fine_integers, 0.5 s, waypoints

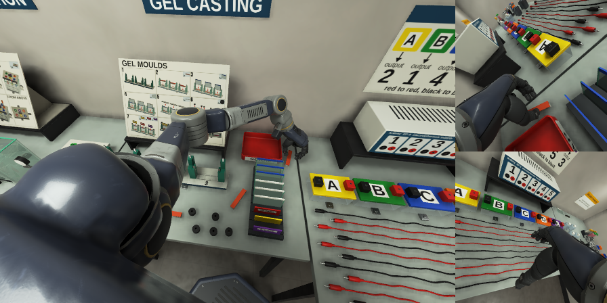R 452 -360 203, 0 0 -100, 100 0 0, 96, tips 15 -12 123, 21 106 124, 4 106 125, -13 107 122, -28 104 102. L 636 126 51, 1 0 -100, -35 93 0, 25, tips 15 -26 124, 24 -67 125, 6 -67 125, -9 -40 66, -21 -39 59. Base. Head 37 49. Camera 96 46 619, 52 40 -75, 60 -80 0
45230,-35999,20321,22221,22200,-55,9600,1495,-1203,12307,2111,10564,12424,395,10633,12532,-1254,10668,12163,-2815,10436,10223,63555,12627,5136,-5658,30848,21,2545,1498,-2644,12401,2355,-6685,12530,627,-6694,12512,-950,-4006,6614,-2143,-3882,5941,0,0,0,6472,8503

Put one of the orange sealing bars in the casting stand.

45249,-36010,20299,22222,22201,-66,9600,1492,-1200,12307,2112,10562,12425,393,10631,12533,-1256,10666,12164,-2816,10434,10224,63915,12193,1687,-4381,31139,7,2524,1518,-2610,12435,2378,-6701,12529,637,-6704,12520,-950,-4007,6626,-2126,-3884,5947,15,34,-5,6469,8503
